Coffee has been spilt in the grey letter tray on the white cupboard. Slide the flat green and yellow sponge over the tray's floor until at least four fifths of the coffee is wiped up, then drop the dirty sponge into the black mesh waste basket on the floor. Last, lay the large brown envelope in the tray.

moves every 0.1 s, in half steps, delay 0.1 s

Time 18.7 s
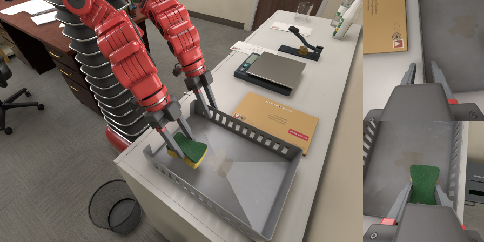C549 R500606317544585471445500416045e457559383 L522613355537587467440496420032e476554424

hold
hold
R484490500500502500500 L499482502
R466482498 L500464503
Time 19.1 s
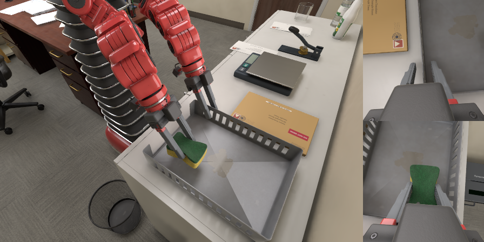C549 R500606317544585471445500416045e457559383 L522613355537587467440496420032e476554423

R432468492500506500500 L506438502
R406460489502508501500 L518426504498502499493
R383460489502512504500 L547436502498506496500
R377470494502512504500 L580460499498510493486
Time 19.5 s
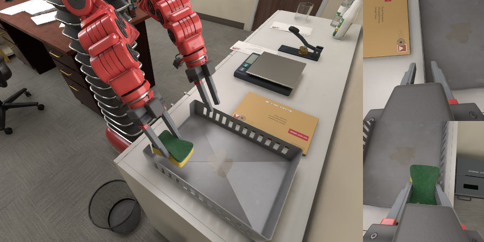C549 R488601315543585470442500418045e454558383 L523603355537586466439495421031e475551423

R374496504503512502500 L610492500498514493500
R375520513503512502500 L630508501496516492492
R375540523505512504500 L640516501495518491500
R375548526505514504500e445536520 L641518502495518491497e635486526
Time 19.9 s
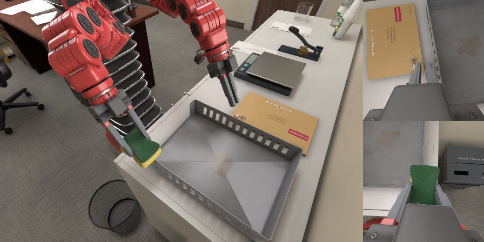C549 R467601315540586468436501423045e445560382 L541602354538584462433497426010e488549423

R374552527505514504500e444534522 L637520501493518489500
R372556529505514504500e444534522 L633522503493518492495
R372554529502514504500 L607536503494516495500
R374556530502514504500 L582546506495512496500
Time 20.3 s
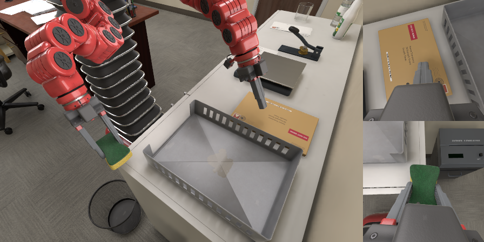C549 R446609319536587466430501428045e435566386 L564606353539581457425500434000e510546427

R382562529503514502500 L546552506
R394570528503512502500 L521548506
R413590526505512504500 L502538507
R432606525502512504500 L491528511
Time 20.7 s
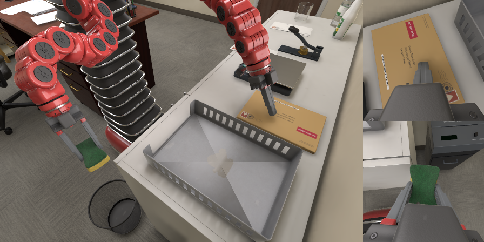C549 R427621324532588465425501434045e425572390 L573615354539580454423501436000e523542427

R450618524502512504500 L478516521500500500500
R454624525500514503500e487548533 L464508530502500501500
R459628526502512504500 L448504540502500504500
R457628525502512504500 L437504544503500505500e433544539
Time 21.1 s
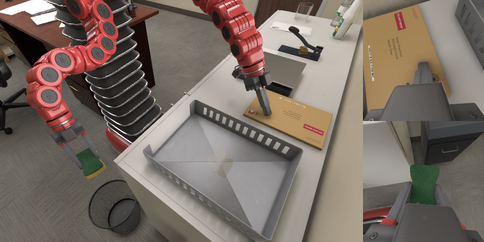C549 R418641327529589464421502439045e420581395 L569617357539580454423501436000e520547430

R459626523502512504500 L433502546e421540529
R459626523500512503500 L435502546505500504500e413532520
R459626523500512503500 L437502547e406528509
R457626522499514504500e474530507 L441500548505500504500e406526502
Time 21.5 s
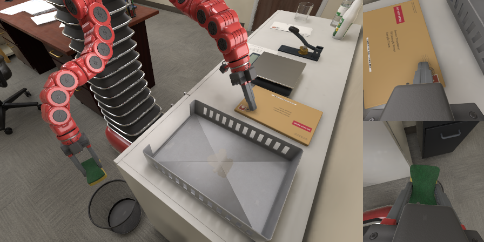C549 R411664331526590464417502445045e415589398 L558617364537581455423500436000e506555436

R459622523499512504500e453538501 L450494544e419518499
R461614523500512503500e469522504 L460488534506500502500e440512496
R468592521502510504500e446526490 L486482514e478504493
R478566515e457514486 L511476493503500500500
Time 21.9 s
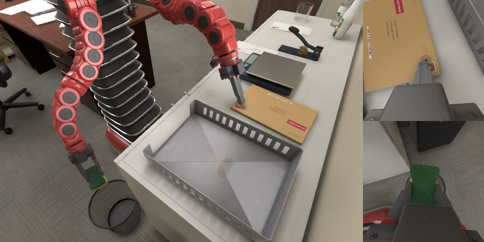C549 R404685334522590463413501450045e407595398 L551617371535582456423499437000e491558436

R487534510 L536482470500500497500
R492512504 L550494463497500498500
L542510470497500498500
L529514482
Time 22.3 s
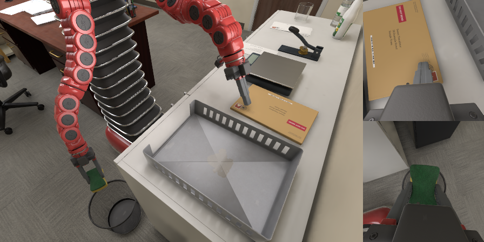C549 R402692335520591463412500452045e402597396 L556615366537582456423501436000e497558435

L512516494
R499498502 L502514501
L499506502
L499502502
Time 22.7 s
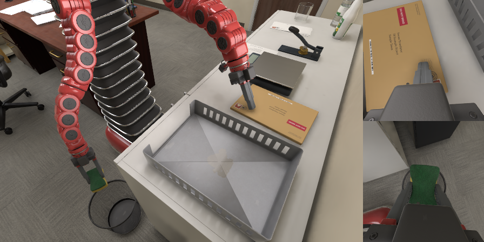C549 R402692335520591463412500452045e402597396 L559617365537582456423500436000e503558435

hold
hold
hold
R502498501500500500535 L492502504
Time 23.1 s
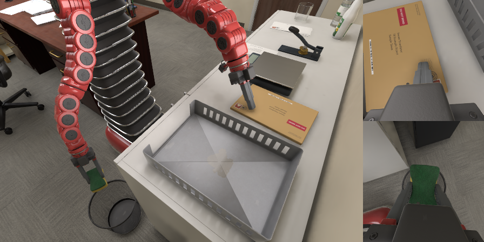C549 R402692335520591463412500452045e402597396 L559617365537581455423500436000e503558435

L484504508
L465504515502502501500
L449504523503502502500
L436504529505502504500
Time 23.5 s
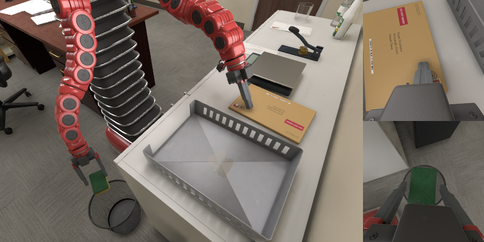C549 R402692335520591463412500452078e402597396 L556617366537581455422500437000e500559435

L433504533505502504500
L431504532506502505500
L430506534506504505500
R512498504496498502500 L430506534
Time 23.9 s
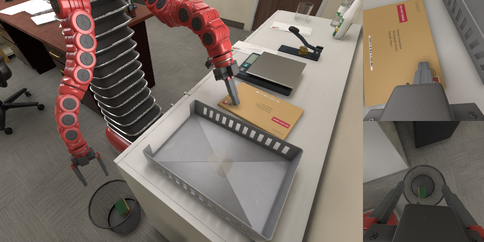C549 R402692335520591463412500452080e402597396 L545617371535582456422500438000e486561436

R528500510492496507500 L427504534506504505500
R558502518486490514500 L431502532e437506509
R581504523481484521500 L438500530508502503500
R598502527476480527500 L457490522
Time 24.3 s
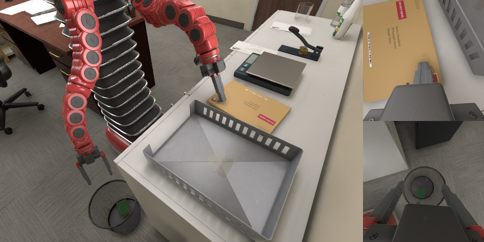C549 R407693337517590459414494449080e406598399 L533618376533584456421499439000e474561437

R606504533472480529500 L480482515e486498499
R608494537470478528500 L515476507502498501500e519502495
R606486543469478526500 L545480498500496500500
R601472550469478526500 L579486494498492499500
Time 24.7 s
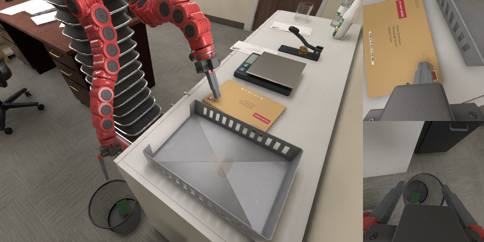C549 R425693343510585448423473441080e423600412 L531615378532585458421500439000e469561438

R599464556466478527500 L597494493497492498500
R593456556467478525500 L597502493497492498500
R589458558469478524500 L590502493495492496500
R571464546474484517500 L562512496
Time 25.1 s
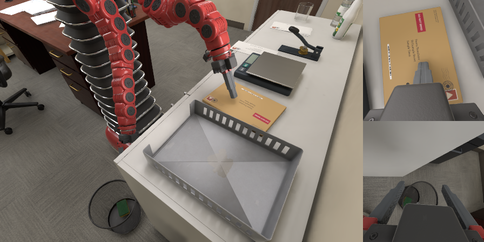C549 R441687352506576435437452439080e435599428 L547615376536584459424501435000e482562437

R554476535480488512500 L536516500
R529486518 L512518502
L504512501
L500506500
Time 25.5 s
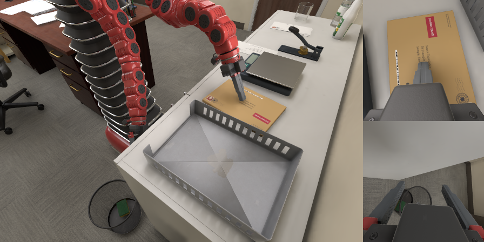C549 R450684358505569428445442440080e439598438 L553618376537583459425500434000e490563437

R500496497
R500498497499500502500
hold
hold
